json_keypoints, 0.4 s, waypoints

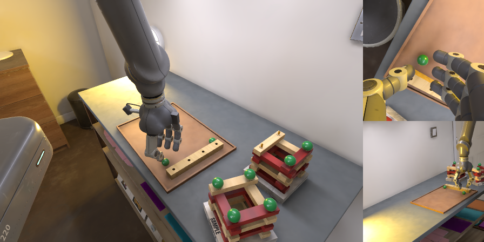R 376 277 78, 2 3 -100, 56 83 4, 29, tips 0 -27 176, 30 24 178, 0 25 178, -30 24 178. Base. Camera 366 -195 531, 12 79 -60, 98 -20 -6
{"arm": {"points": [372.8, 273.6, 197.5, 362.1, 257.0, 76.7, 389.5, 297.1, 78.5], "thumb": [0.0, -26.8, 175.6], "index": [30.3, 24.1, 177.9], "middle": [0.0, 25.0, 178.3], "ring": [-30.3, 24.4, 178.1]}, "base": [0.0, 0.0, 0.000]}

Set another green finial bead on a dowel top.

{"arm": {"points": [372.6, 273.6, 149.9, 362.0, 257.2, 29.1, 389.0, 296.8, 30.9], "thumb": [0.0, -26.7, 176.4], "index": [30.3, 24.0, 178.2], "middle": [0.0, 24.9, 178.4], "ring": [-30.3, 24.5, 178.1]}}
